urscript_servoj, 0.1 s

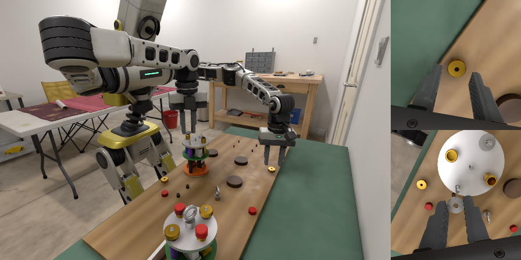R joints 111 34 -102 120 -75 82 -54, 348 -92 192, 0 -1 -100, 69 72 0, 20. L joints 88 7 -108 46 -78 75 -29, 582 88 55, 0 -1 -100, -91 -41 0, 36. Torso joints 376. Base. Camera 704 -578 424, -52 77 -36, 83 55 -2
servoj([1.9419, 0.5922, -1.7877, 2.0889, -1.3069, 1.4249, -0.9385]) # right
rq_move(208) # right
servoj([1.5298, 0.1303, -1.8804, 0.7957, -1.3700, 1.3172, -0.5048]) # left
rq_move(172) # left
set_torso([0.376])
set_base([0.000, 0.000, 0.0000])

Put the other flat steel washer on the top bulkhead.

servoj([1.9363, 0.5665, -1.7808, 2.0819, -1.3062, 1.4176, -0.9192]) # right
rq_move(255) # right
servoj([1.5324, 0.1322, -1.8809, 0.8048, -1.3728, 1.3139, -0.4978]) # left
set_base([0.000, 0.000, 0.0001])
